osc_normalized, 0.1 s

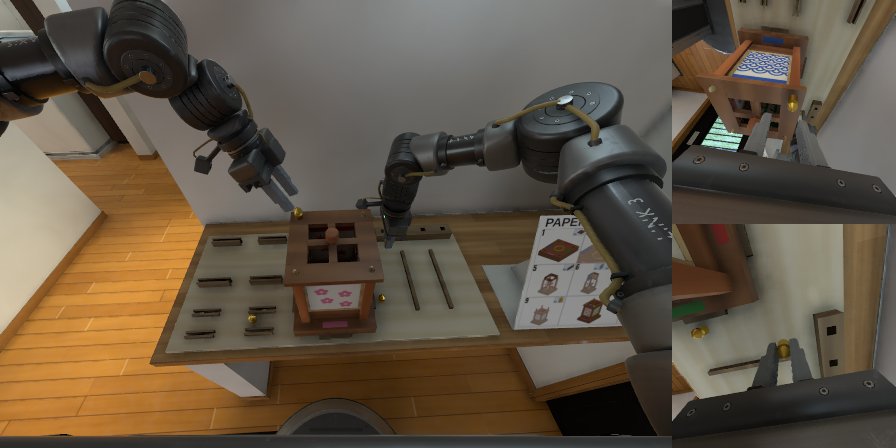R 576 -155 88, 0 0 -100, 100 5 0, 17. L 496 86 329, -3 -44 -90, 100 -7 0, 36. Base. Head 0 48. Camera 128 -8 658, 67 0 -74, 0 -100 -1

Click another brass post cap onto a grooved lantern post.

[-0.010, 0.014, 0.143, 0.000, 0.000, 0.000, 1.00, -0.074, 0.071, -0.094, 0.066, -0.023, -0.211, 0.35, 0.000, 0.000, 0.000, 0.000, 0.000]
